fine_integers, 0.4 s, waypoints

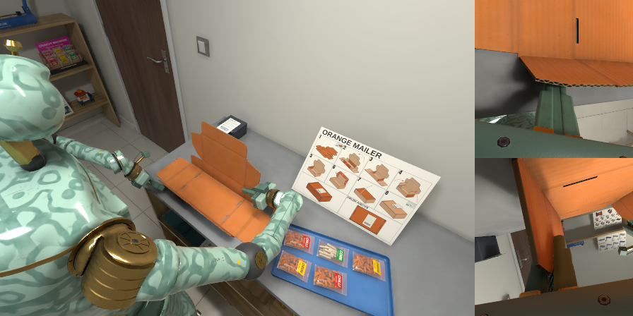R 552 -168 882, -1 92 -40, -100 1 4, 3. L 348 134 853, 42 -46 -79, -21 -89 40, 0. Base. Camera 62 -488 1657, 56 43 -71, 62 -78 2
55212,-16765,88176,-14882,15363,10186,258,34844,13411,85314,25974,-1533,6479,0,0,0,0

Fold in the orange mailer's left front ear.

55231,-16765,88175,-14890,15336,10151,0,39767,11856,87807,26976,-1185,6778,0,11,-5,-2
